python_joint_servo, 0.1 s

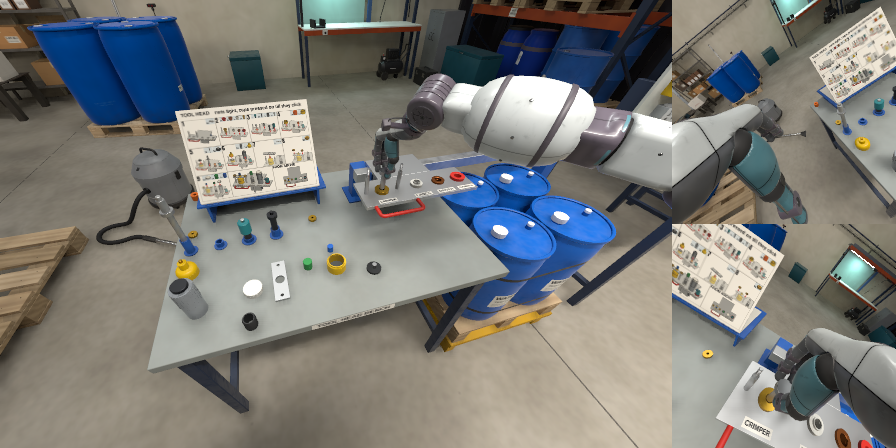R joints 112 59 -85 99 63 -62 45, 824 -323 242, -1 2 -100, 100 3 -1, 21, tips 21 35 153, 34 75 155, 8 78 154. L joints 60 79 -3 109 76 -86 20, 636 544 434, 1 0 -100, -100 -1 -1, 119, tips 21 14 152, 30 -130 154, 6 -130 154. Torso joints 430. Base. Head -14 44. Camera 219 -21 647, 70 -17 -69, -24 -97 0
right.servo_j([1.951, 1.037, -1.482, 1.730, 1.103, -1.074, 0.777])
right.gripper.move(0.021)
right.move_thumb(0.021, 0.035, 0.153)
right.move_index(0.034, 0.075, 0.155)
right.move_middle(0.008, 0.078, 0.154)
left.servo_j([1.045, 1.371, -0.052, 1.909, 1.332, -1.501, 0.350])
left.gripper.move(0.119)
left.move_thumb(0.021, 0.014, 0.152)
left.move_index(0.030, -0.130, 0.154)
left.move_middle(0.006, -0.130, 0.154)
torso.move(0.430)
base.move(0.000, 0.000, 0.000)
head.move(-0.246, 0.766)

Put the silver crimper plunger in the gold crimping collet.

right.servo_j([1.940, 1.037, -1.483, 1.732, 1.092, -1.065, 0.783])
right.gripper.move(0.007)
right.move_thumb(0.025, 0.057, 0.146)
right.move_index(0.031, 0.061, 0.150)
right.move_middle(0.008, 0.068, 0.150)
left.servo_j([1.043, 1.372, -0.051, 1.910, 1.333, -1.500, 0.350])
left.move_thumb(0.021, 0.013, 0.152)
